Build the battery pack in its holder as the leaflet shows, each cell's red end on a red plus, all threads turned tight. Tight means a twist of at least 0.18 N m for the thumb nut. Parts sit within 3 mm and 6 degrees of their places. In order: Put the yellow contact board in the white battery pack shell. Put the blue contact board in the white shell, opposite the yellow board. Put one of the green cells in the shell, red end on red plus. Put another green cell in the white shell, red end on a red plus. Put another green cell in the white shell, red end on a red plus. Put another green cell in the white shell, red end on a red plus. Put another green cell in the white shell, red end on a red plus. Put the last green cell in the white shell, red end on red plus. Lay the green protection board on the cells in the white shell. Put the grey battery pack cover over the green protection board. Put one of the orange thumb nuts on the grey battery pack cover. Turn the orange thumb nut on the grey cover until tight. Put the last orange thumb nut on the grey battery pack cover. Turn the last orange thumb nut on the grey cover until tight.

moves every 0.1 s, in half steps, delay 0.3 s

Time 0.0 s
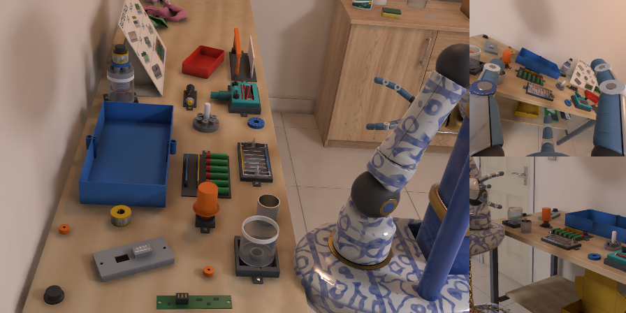C534 R612679583401507511511501599142t500418647i571541647m429541647e633620533

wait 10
R494504501499498498500t500506500i495497500m505497500
R490506503500496496500t500512500i490494500m510494500
Rt500511500i490494500m510494500
R498502501t500509499i491495499m509495499
Rt500506500i491495500m509495500
Rt500505500i490495500m510495500
Rt500506500i490494500m510494500
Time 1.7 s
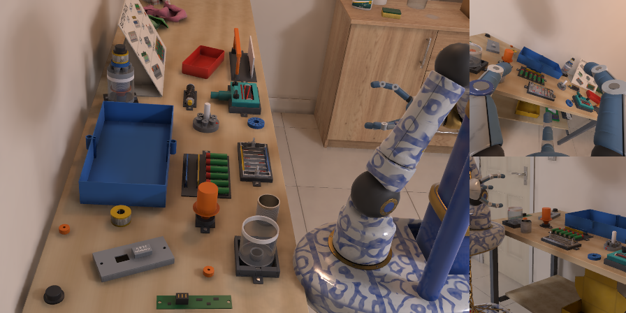C534 R611680583401509509509501600124t500430647i561535647m439535647e632619533

Rt500507500i490494500m510494500
R496502500499498498500t500508500i490494500m510494500
R488508502499494494500t500508500i490494499m510494499e490498510
R478516505499488489500t500508500i490494496m510494496e485498518
R467524507499484485500t500508500i490494491m510494491e483498519
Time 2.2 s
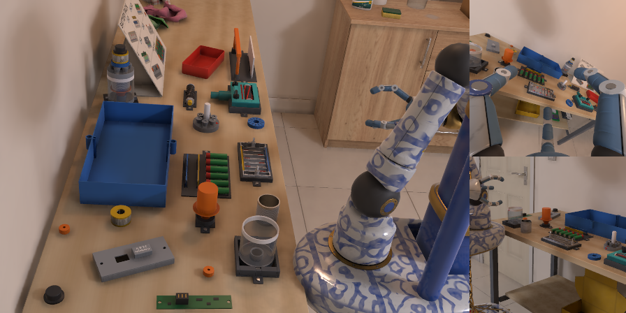C534 R611680583401509509509501600096t500440647i546527647m454527647e632620533

R458532507498480480500t500509500i489494487m511494487e479498520
R452538508498476476500t500510497i490494490m510494490e473498522
R446544509500472470500t500512492i490494494m510494494e468496524
R441548505504468466500t500512489i491495498m509495498e462494523
R438552504508464464500t500512489i490495499m510495499e455494522
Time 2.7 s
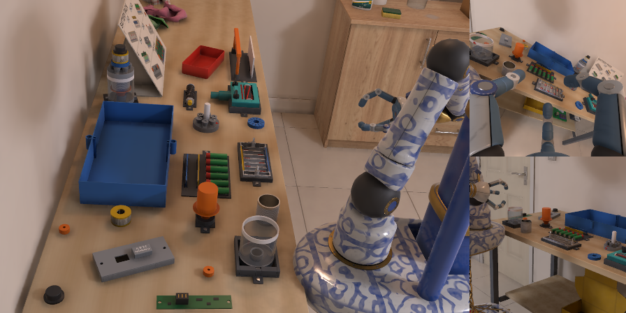C534 R603686584403522495495502600061t500453647i530517636m470517636e629619538

R438554504511462462500t500510493i495497500m505497500e450496521
R437554505517458461500t500508497i496497500m504497500e445494516
R435552506522454461500t500506499i497498500m503498500e442494511
R433550507527452462500t500505500e441494505
R432544510533452464500t500504500i498499500m502499500e440494499
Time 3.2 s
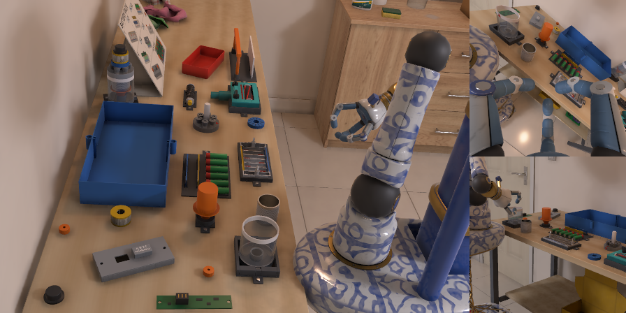C534 R588701585421552468464503593031t500471633i518511633m482511633e618618544

R430538513536450466500t500507500e439492492
R423532517541448471500e441494489
R417524518542448477500t500501499i499499499m501499499e447494481
R410516515545448482500t500502498i496498497m504498497e448494476
R405508513545450487500t500500499i499500500m501500500e454494470
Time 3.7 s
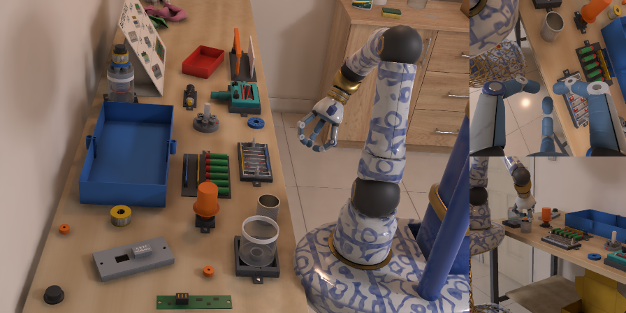C534 R572714588462583459426499567021t500480633i515509633m485509633e603617546

R399500507544452492500t500503499i497499499m503499499e460494469
R398492501541454496500t500504498i495497497m505497497e467496468
R397488495538454500500t500501501i502501501m498501501e471496468
R401484490534458504500e477496471
R407482484531462506500e483496473
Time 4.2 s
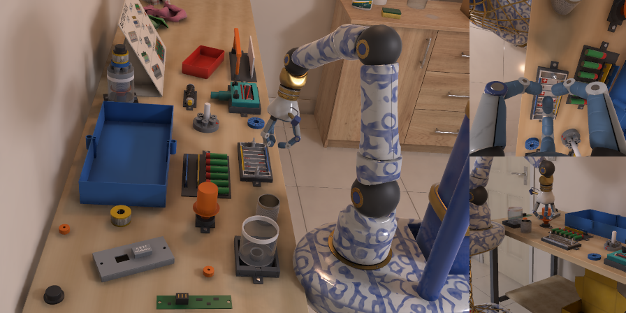C534 R548718593488598485403492523015t500483631i512508631m487507631e590616541

R418482479527468508500e487496473
R428482477523472508500e490496478
R441484480517478507500e493498483
R455488484512484505500e495500487
R471492489507490505500
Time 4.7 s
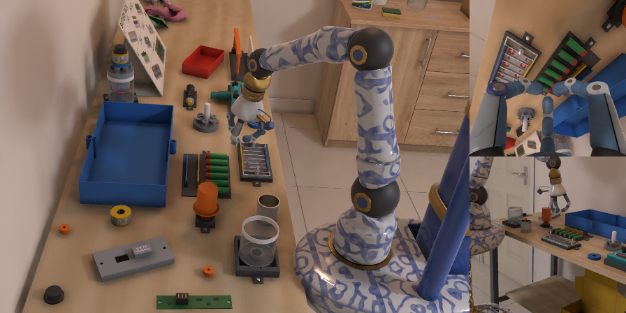C534 R523713590486599509402487485018t500483632i515509632m485509632e583615534

R487494493504494503500
hold
R500500500
hold
hold
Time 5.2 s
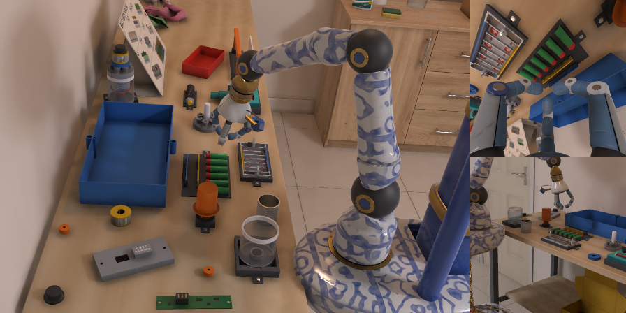C534 R514711588481597515405486473018t500483632i515509632m485509632e582615531

B499498500
B496493498
B492484496
B488476494
B484470493
B482465492
B480462492
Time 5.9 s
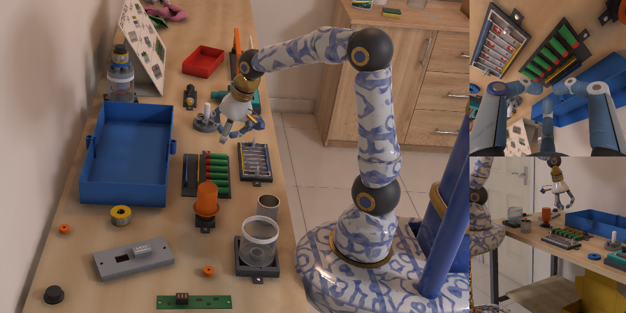C534 R516711591482597516405486473018t500483632i515509632m485509632e583615534

B479460491
B479461491
B481463491
B483467492
B486472494
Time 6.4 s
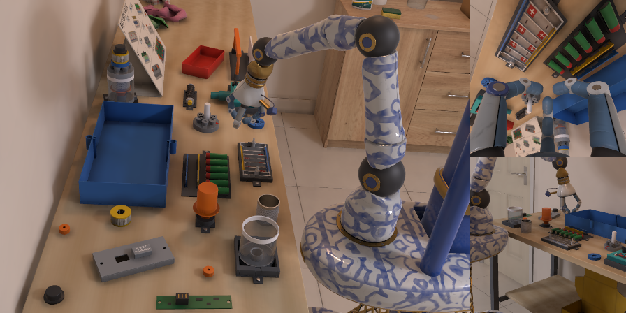C534 R526711614482597516404486476018t500483632i515509632m485509632e592615555

B490479496
B494488497
hold
hold
hold
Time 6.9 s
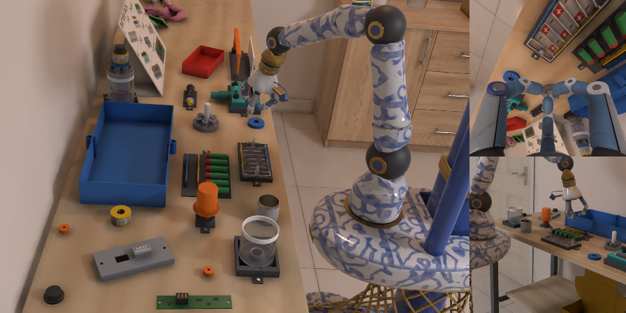C534 R536711633482597516403486479018t500483632i515509632m485509632e600615573

hold
hold
hold
R490500488499500498500
R477500474495502496500
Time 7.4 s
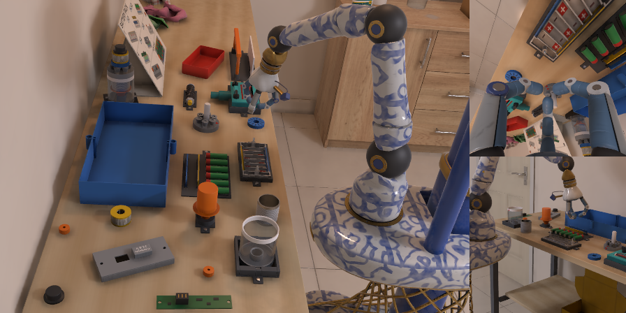C534 R536711634482597516403486479018t500483632i515509632m485509632e600615573

R458500456489504490500
R444502441484504486500
R429508424484506486500
R421512415485508491500
R419516409490510499500
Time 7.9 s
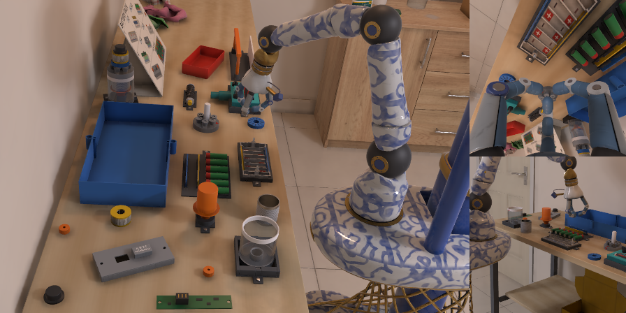C534 R530711628487599512402490481018t500483632i515509632m485509632e597616574

R421522408496510505500
R423532411498510504500
R424544418497508499500
R438558432496508493500
R454566449493506488500
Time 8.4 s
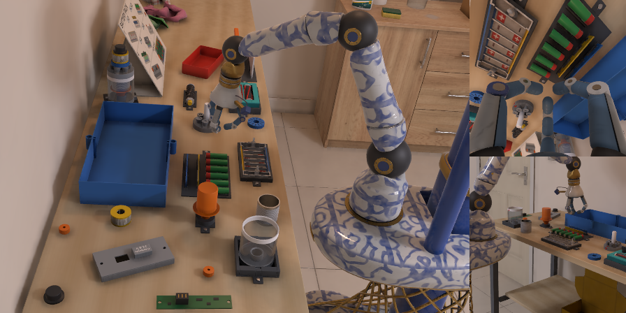C534 R509715605492600504401492490018t500483632i515509632m485509632e584621574

R473560472494504490500
R488550489497502495500
R498532497
R500520500
R501510502
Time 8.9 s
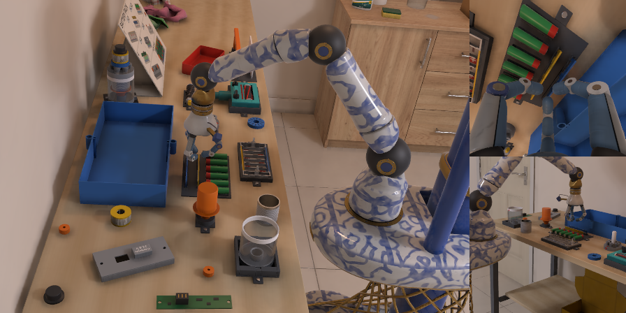C534 R496731591500600500400500496018t500483632i515509632m485509632e567631573

R501506502
hold
hold
hold
R502506503
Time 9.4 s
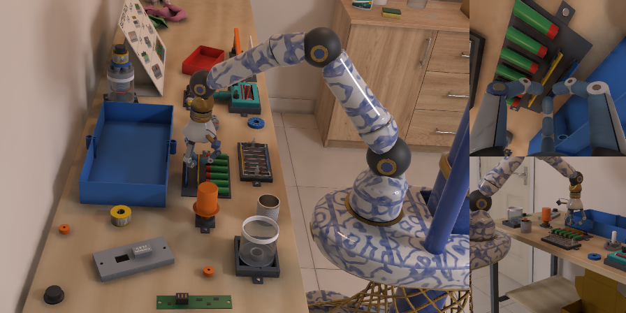C534 R496735591500600500400500496018t500483632i515509632m485509632e565633574

R504514510
R503524512499500498500
R501530509
R500528504
R501522502
R500514500
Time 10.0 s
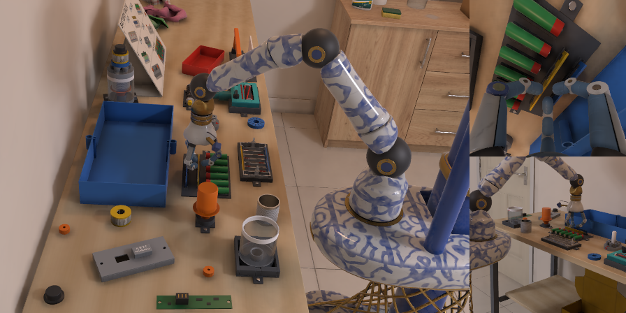C534 R497739593500600500400500496018t500483632i515509632m485509632e564634575

R500510500
hold
hold
hold
Rt500505500i496497500m504498500
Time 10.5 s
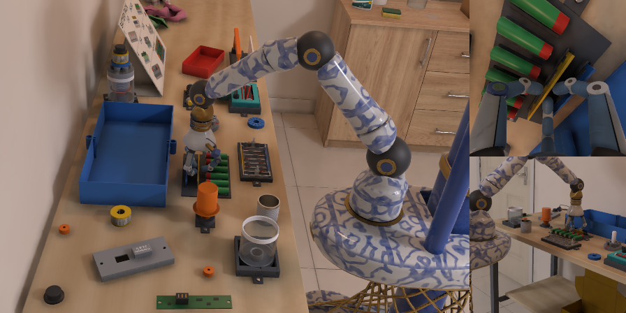C534 R497744593500600500400500496018t500483632i515509632m485509632e562636576

hold
Rt500505500i496497500m504497500
Rt500504500i495498500m504497500
Rt500504500i495498500m504497500
Rt500499500i500500499m505497500
Ri501500499m505497499
Rm505497499
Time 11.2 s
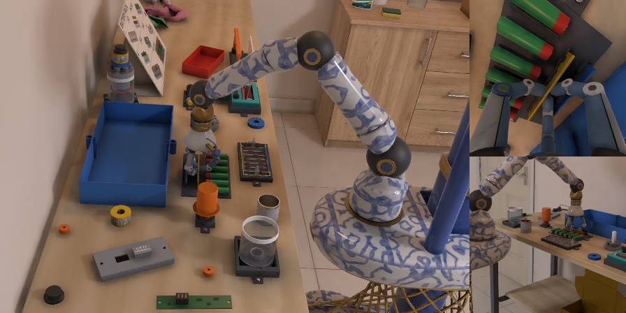C534 R497744593500600500400500496008t500488633i511506633m489506633e562636576

Rt500504498i497498498m503498497
Rt500507496i492495495m505496494
Rt500510494i489493492m509494491
Ri490494493
R500498500
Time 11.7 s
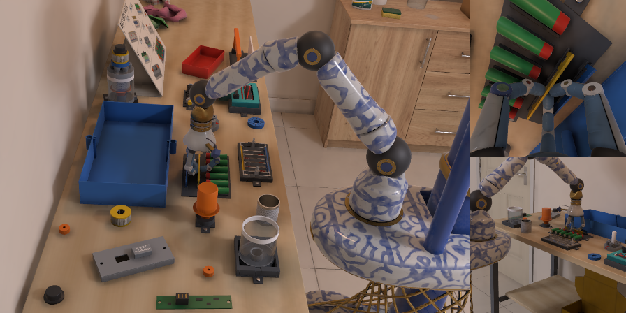C534 R497744593500600500400500496005t500487633i509506632m494505633e562636576

R500496500
R500488500
R500474500
R510460505
R527450516
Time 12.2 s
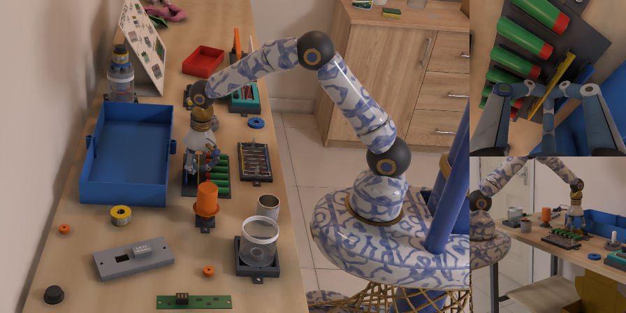C534 R497743593500600500400500496001t500489632i506505631m495505632e562636576

R550454530
R570470543498498501500
R582484552
R586494554
R581502550
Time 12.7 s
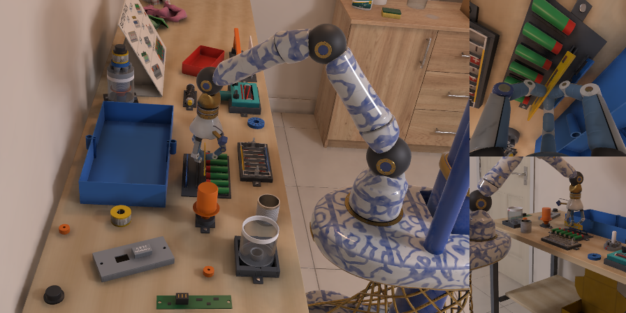C534 R503733597500600500400500496001t500489632i506505631m495505632e569630575

R575510545
R558514536499498498500
R542518525
R524520516
R510516505
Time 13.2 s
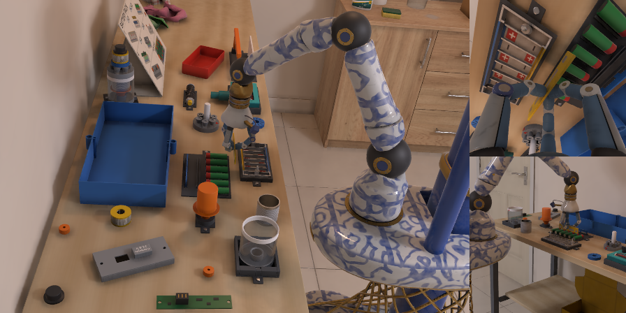C534 R524732609499600499400499495001t500489632i506505631m495505632e583623578

R501512502
R500506500
R500502500
hold
hold
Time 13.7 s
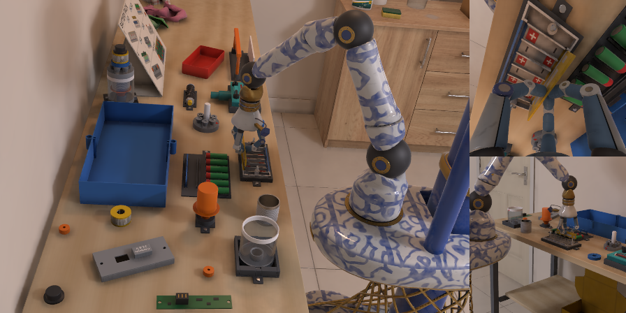C534 R530737613500600498400500495001t500489632i506505631m495505632e584623580

R500502500499502503500
R502506499500502507500
R502510499500502507500
R500510500
R500512500
R501512502
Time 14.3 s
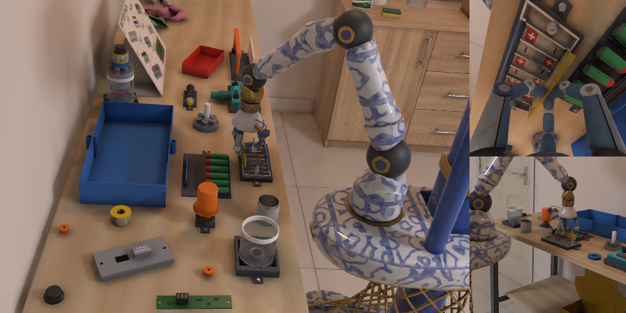C534 R530738613498600498400497495001t500489632i506505631m495505632e584623581

R501512502
R500510500
R500510500
R500512500
R500510500
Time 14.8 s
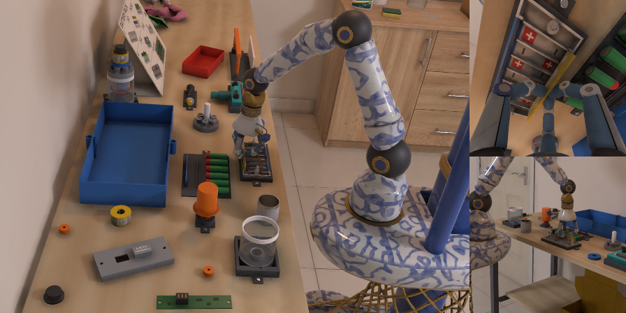C534 R531741613496600498400496496001t500489632i506505631m495505632e583623582

R500500500
hold
hold
hold
hold
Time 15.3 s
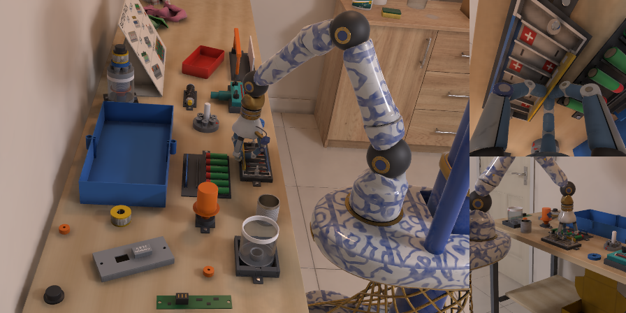C534 R531743613496600498400496496001t500490632i506505631m495505632e582624582

hold
R500498500
Rt500506496i494495495m506495494
R500496500t500500499i501499499m499499498
R500496500t500495500i507502501m492502500
R500492500t500493501i508503502m491503501
R500488500t500494501i508503502
R499476498i504502501m496502501
R492464495t500499500
R469452484502500499500
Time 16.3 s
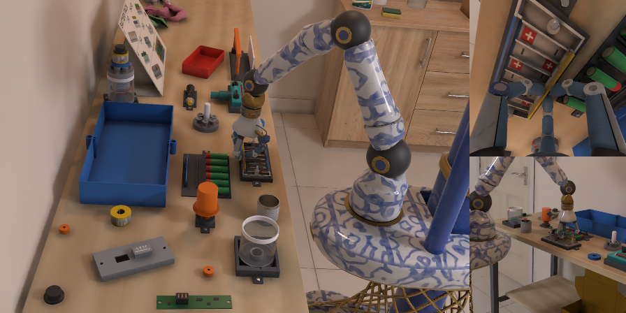C534 R530742613496600498400496496013t500484632i512507632m488507632e583624582

R444450471t500501500
R417464458501500497500
R400480450501500497500
R392494445501500497500
R395502446501500497500
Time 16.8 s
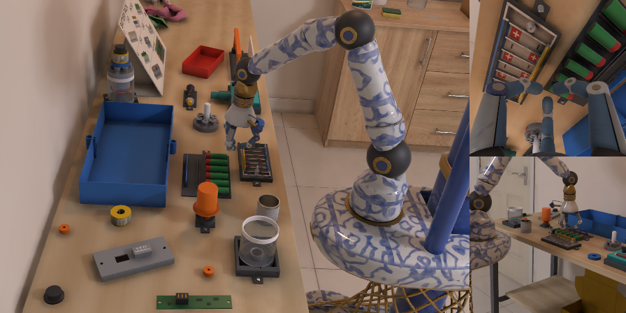C534 R522731609497600499400497496018t500483633i515508633m485508632e584622578

R404512452
R417518458
R442526472501500502500
R467530485
R487526494
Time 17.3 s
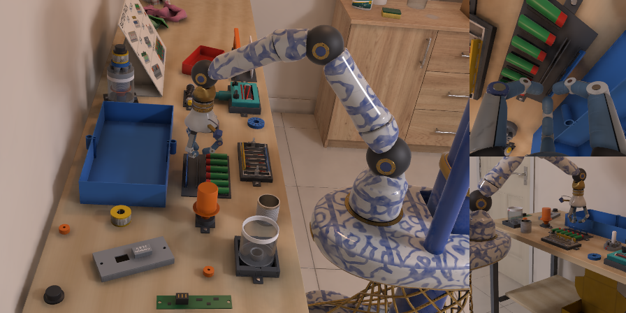C534 R495731596500600500400500496018t500483633i515508633m485508633e567632575

R497518499
R500512500500500500500
R500506500
hold
hold
